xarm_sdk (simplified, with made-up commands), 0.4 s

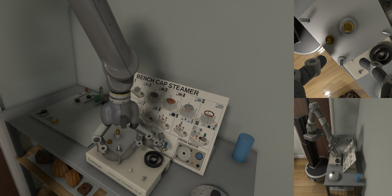R 475 -102 930, 0 0 -100, 96 -28 0, 71, tips 0 -48 174, 30 122 159, 0 46 177, -30 124 157. Base. Camera 282 -511 1342, 51 73 -45, 84 -54 7
arm.set_servo_cartesian([474.5, -102.1, 930.4, -179.9, -0.1, 73.9])
arm.set_gripper_position(394)
arm.move_thumb(0.0, -47.8, 174.4)
arm.move_index(30.3, 121.9, 159.5)
arm.move_middle(0.0, 46.0, 176.6)
arm.move_ring(-30.3, 124.5, 156.7)
base.move(0.0, 0.0, 0.0)

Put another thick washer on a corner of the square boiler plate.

arm.set_servo_cartesian([473.9, -75.4, 973.8, -179.9, -0.6, 82.4])
arm.set_gripper_position(395)
arm.move_thumb(0.0, -47.6, 174.6)
arm.move_index(30.3, 124.7, 156.9)
arm.move_middle(0.0, 46.5, 177.0)
arm.move_ring(-30.3, 124.5, 156.6)
base.move(0.1, 0.0, 0.0)
